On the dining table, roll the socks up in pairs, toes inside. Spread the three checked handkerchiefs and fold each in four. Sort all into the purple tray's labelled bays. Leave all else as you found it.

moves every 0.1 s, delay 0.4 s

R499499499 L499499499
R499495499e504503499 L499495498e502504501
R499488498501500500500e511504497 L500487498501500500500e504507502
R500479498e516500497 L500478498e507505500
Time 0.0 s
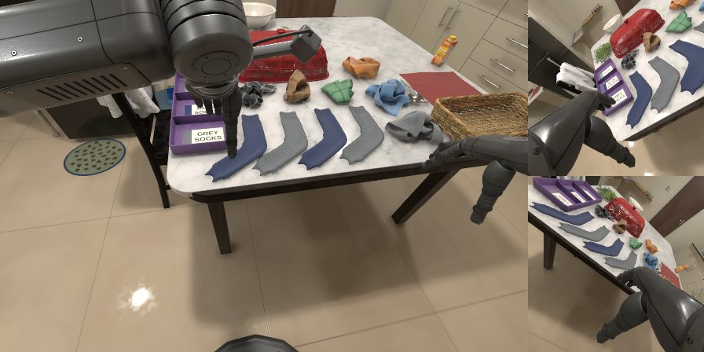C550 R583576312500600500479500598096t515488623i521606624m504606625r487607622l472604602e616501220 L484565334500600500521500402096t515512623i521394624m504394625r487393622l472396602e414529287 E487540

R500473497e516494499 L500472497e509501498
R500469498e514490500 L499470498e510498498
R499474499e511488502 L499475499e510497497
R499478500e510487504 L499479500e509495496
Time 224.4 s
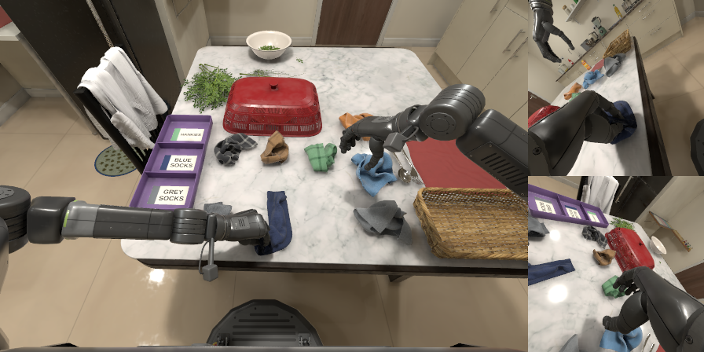C553 R556607348500600500443500582056t515511624i521582625m504583625r487583622l473585609e622574272 L496652311525597507408526472000t515456623i521443626m502450626r487453622l472451610e391581292 E500552

Lt500511501i500494499m501492499r500492500l500492499e502497503
L501498499t500503500i500498500m500499499r500497500l500497500
L501498500t500505499i500493500m500494500r500493500l500493500
L501496499500501501500t500501499i500497500m500498500r500497500l500497500
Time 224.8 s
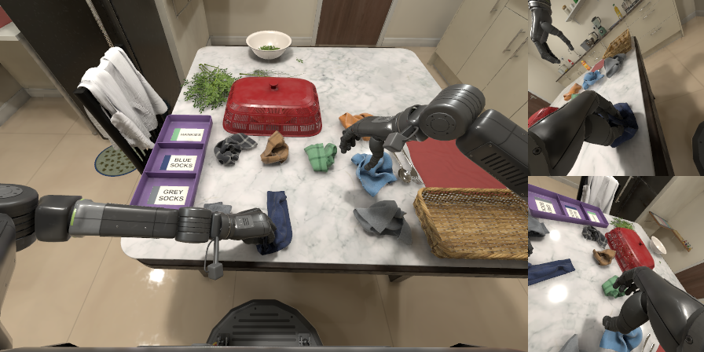C553 R556607348500600500443500582056t515511624i521582625m504583625r487583622l473585609e622574272 L498652312524597508407526472006t515463624i521442625m503442626r487443622l472441610e392582293 E500552

L500487499499502505500t500506500i500493500m500493500r500493500l500493500
L498480497498504508500
L491484496498504506500
L483495494499504502500m500499500
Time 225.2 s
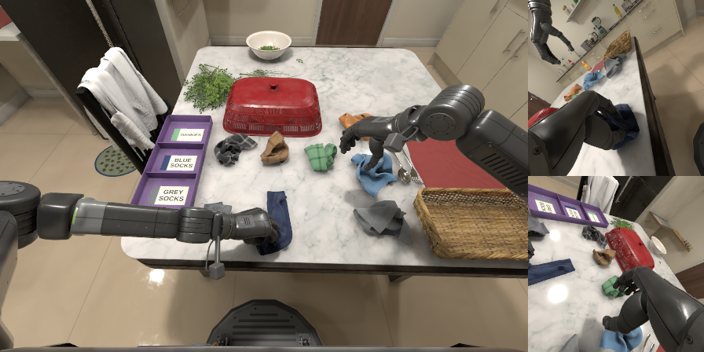C552 R556607348500600500443500582056t515511624i521582625m504583625r487583622l473585609e622574272 L499651312524597508407525472019t515470624i521436625m504436625r487436622l472434609e393580295 E500552

L479500494500504500500
L480502495500503498500
L487505497501502495500
L494510498501501493500
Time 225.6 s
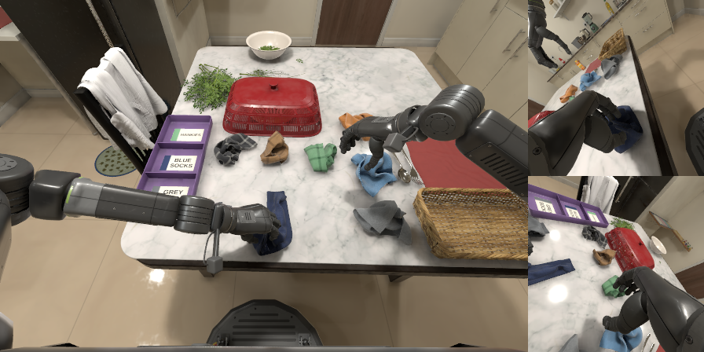C553 R556608348500600500443500582056t515511624i521582625m504583625r487583622l473585609e622574272 L496646311517598505405518476028t515475624i521432625m504431625r487431622l472429609e394571300 E500552

L498515499502500493500
L498518499502500493500
L498513499501500495500
hold
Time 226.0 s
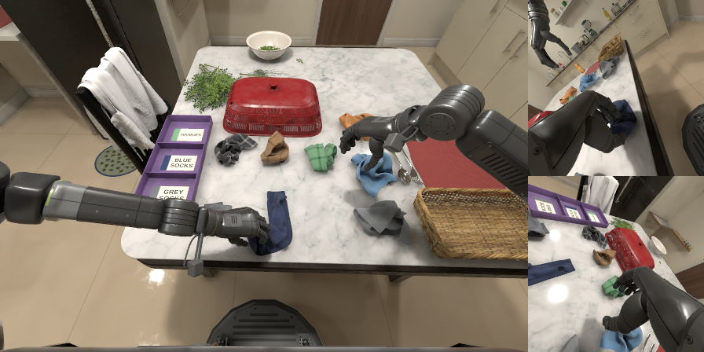C552 R556607348500600500443500582056t515511624i521582625m504583625r487583622l473585609e622574272 L490649309523597505405524480028t515475624i521431625m504431625r487431622l472429609e388570295 E500552

hold
hold
L501500500t500498500r500504500l500504500
L502500500t501493499i500503500m500501500r500505500l500505500
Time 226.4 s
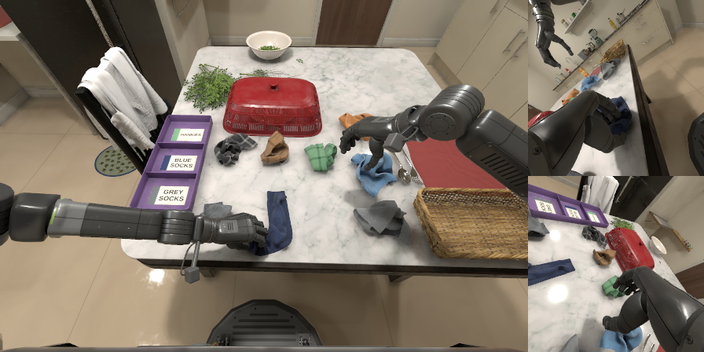C552 R556607348500600500443500582056t515511624i521582625m504583625r487583622l473585609e622574272 L490654309530595506407530481028t515475624i521431625m504431625r487431622l472429609e387576291 E500552

L503500500500499499500t502483496i499508498m500504499
L503499501t502481495i499509498m500505499r500502500l501503500
L503499501500499499500t502476491i499513496m500508498r500502500l501503500
L503499500t502480491i500512496m500508498r500503500l500503500
L503500500500499501500i500511496m500507498r500504500l500503500
L504499501500499503500t502484492i500512496l500503500
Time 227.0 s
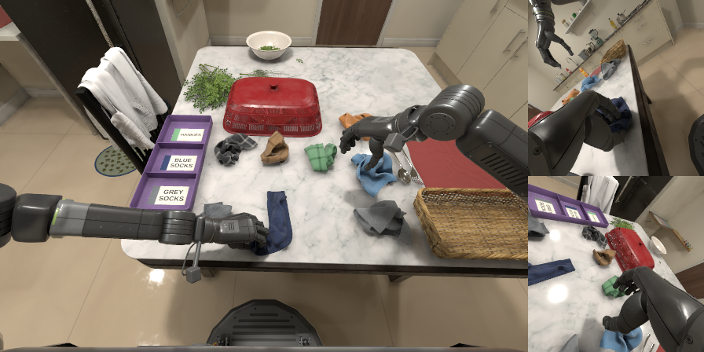C552 R556607348500600500443500582056t515511624i521582625m504583625r487583622l473585609e622574272 L491654309530595507407531480018t516467623i521435625m504433625r487436622l472433609e387577291 E500552

L504498501499499504500i500513496m501506498r500503500l500503500
L504498501499499505500t502483492
L504498500499499505500i499514495m501506498l500502500
L504498500499499504500t501482491i499514495m500506498r500502500
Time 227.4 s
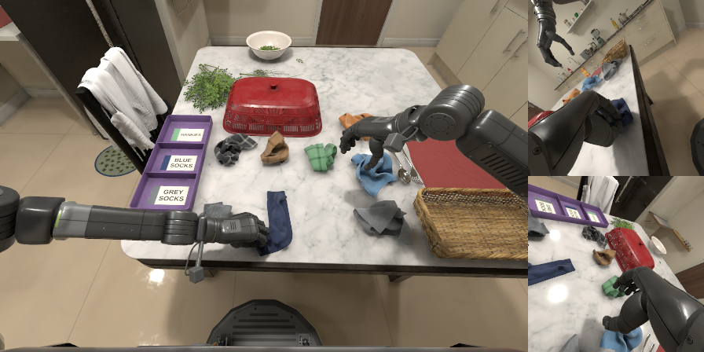C552 R556607348500600500443500582056t515511624i521582625m504583625r487583622l473585609e622574272 L492654310530595507407531479000t517455620i521440623m504439624r487439622l472437609e387578291 E500552

Li499515495m500507498l500502500
Lt501481491
Li499516495m500507498r500501500
Li499516494m500507497r500501500l500501500
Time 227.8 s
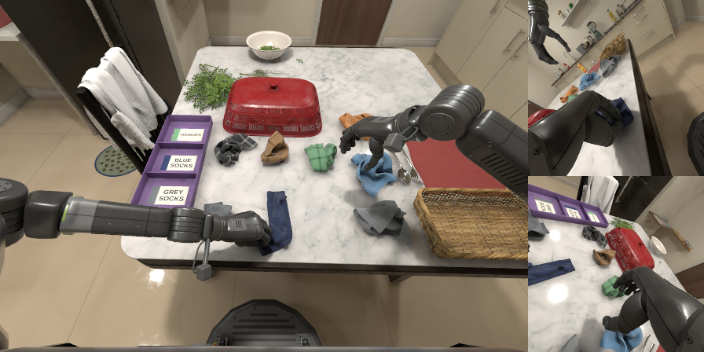C552 R556607348500600500443500582056t515511624i521582625m504583625r487583622l473585609e622574272 L494654310524597506406525477000t517455620i521440624m504440624r487442622l472440609e390578294 E500552

Lt502480490i499517494m500508497r500502500l500502500
Lt502479489
Lm501508497
Lt502478489i499517493r500501500l500501500
hold
Lm500508497
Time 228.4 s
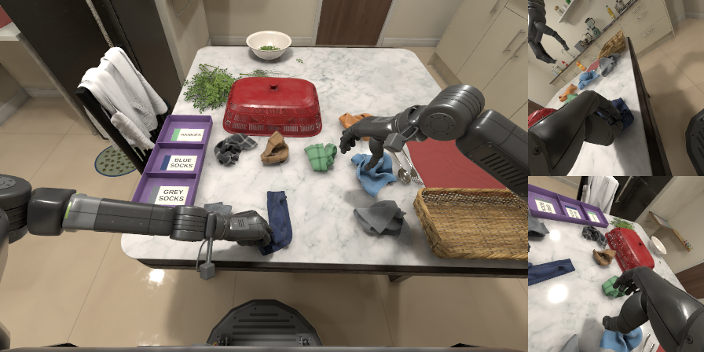C552 R556607348500600500443500582056t515511624i521582625m504583625r487583622l473585609e622574272 L494653310522597506406523477000t517455621i521441625m504441624r487445622l472443609e391577295 E500552

Li498518493r500501500
Ll500501500
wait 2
L503496501498500507500t502477489
L505493502497500513500
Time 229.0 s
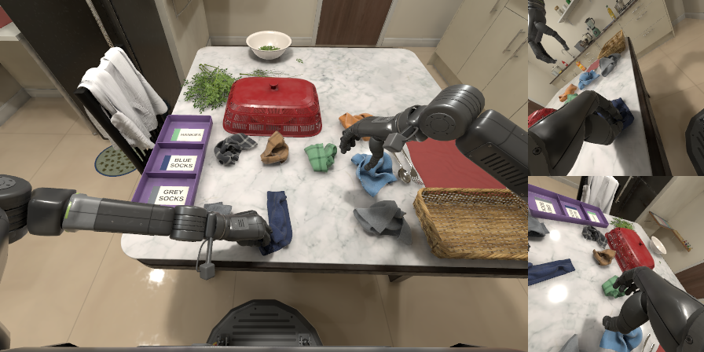C552 R556607348500600500443500582056t515511624i521582625m504583625r487583622l473585609e622574272 L494653310522597506406523477000t517455621i520441625m503443625r487447622l472445609e391577295 E500552

L507492502496500517500t502477488i500519493m501508497
L506493502496499517500i500520492r500501500l500501500
L506492502496499517500m501509496
L505493502496499516500t502476487
L503495501497500510500r500501500e524482515
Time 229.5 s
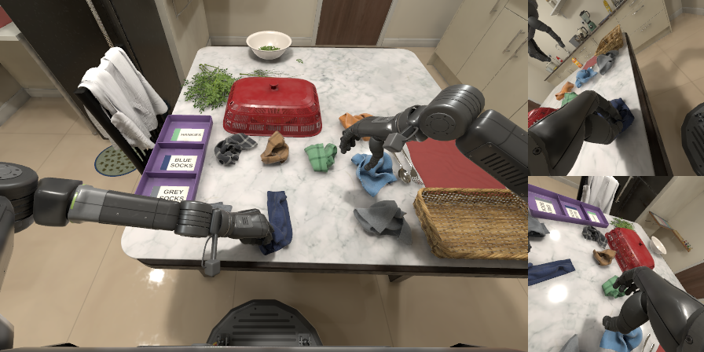C552 R556607348500600500443500582056t515511624i521582625m504583625r487583622l473585609e622574272 L495652311511599503404511476000t517454622i520440626m503443625r487447622l472445609e398571303 E500552

L500497499499500504500e511490507
L498499499e502498501
hold
hold
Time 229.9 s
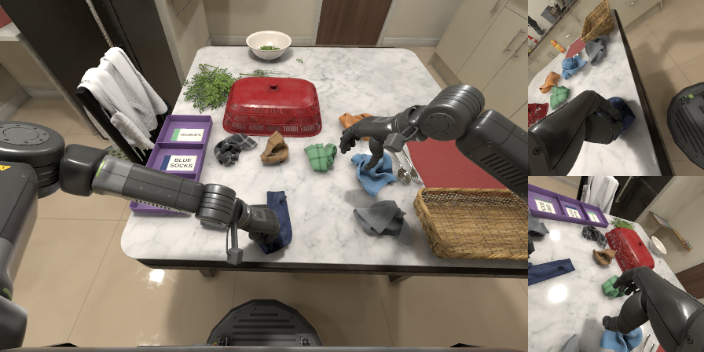C553 R556607348500600500443500582056t515511624i521582625m504583625r487583622l473585609e622574272 L497649312488599497404488475000t517454622i520440626m503443625r487448622l472446609e410562311 E500552

hold
L500499499
L501497500500499500500
L506490503499495502500
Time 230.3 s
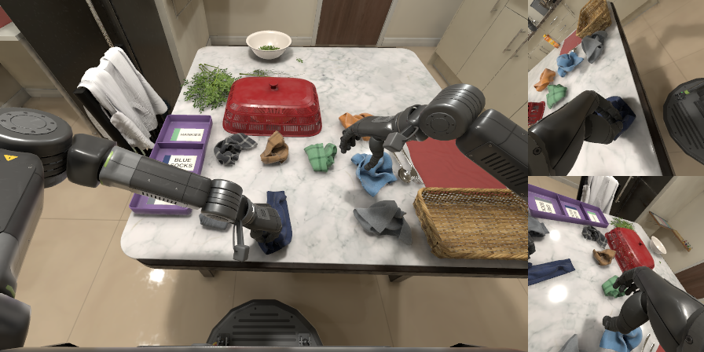C553 R556607348500600500443500582056t515511624i521582625m504583625r487583622l473585609e622574272 L496649312486599497404486475000t517454622i520440626m503443625r487449622l472446609e410561311 E500552

L511482506499491504500
L512478508499489504500
L510477508498489504500
L507477509498489503500
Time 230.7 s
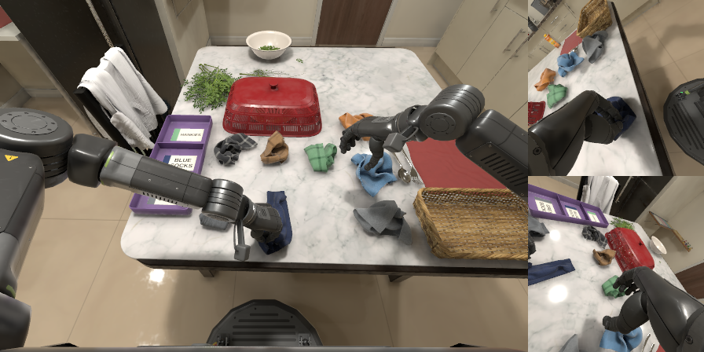C553 R556607348500600500443500582056t515511624i521582625m504583625r487583622l473585609e622574272 L497649312486599496405485474000t517454622i520440626m503443625r487449622l472446609e410561311 E500552

L505476510499490503500
L504475511499490502500
L503477510499492502500e506483503
L501486505500495501500e505487502
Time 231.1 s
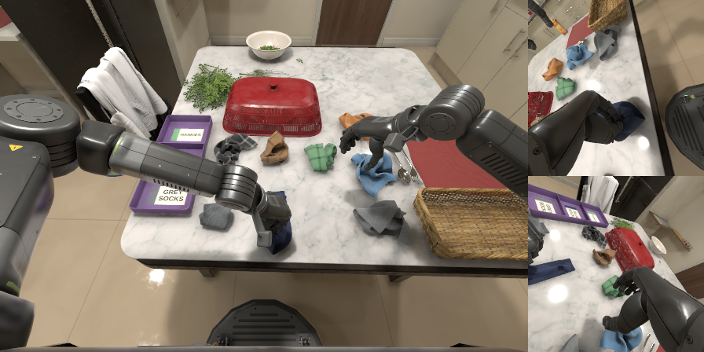C553 R556607348500600500443500582056t515511624i521582625m504583625r487583622l473585609e622574272 L502639316481598491411479459000t517454622i520440626m503443625r487449622l472446609e416556314 E500552

Le503494501
hold
hold
hold
